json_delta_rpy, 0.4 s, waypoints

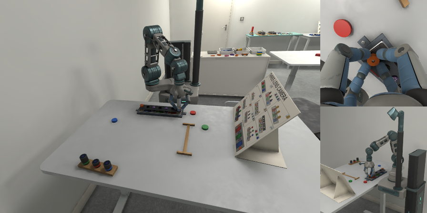R 330 79 52, 0 0 -100, 8 -100 0, 24, tips 0 -21 156, 21 0 156, 0 21 157, -22 0 157. Base. Camera 1165 189 568, -82 -23 -52, -23 97 -7

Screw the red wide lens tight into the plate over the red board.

{"arm": {"position": {"x": 29.7, "y": -18.7, "z": 32.2}, "rotation": {"roll": 0.0, "pitch": -1.7, "yaw": 7.3}, "grip": 0.36, "thumb": {"thumb_x": 0.0, "thumb_y": -16.8, "thumb_z": 1.2}, "index": {"index_x": 17.7, "index_y": 0.0, "index_z": 1.0}, "middle": {"middle_x": 0.0, "middle_y": 17.0, "middle_z": 0.0}, "ring": {"ring_x": -17.2, "ring_y": 0.0, "ring_z": -0.2}}}
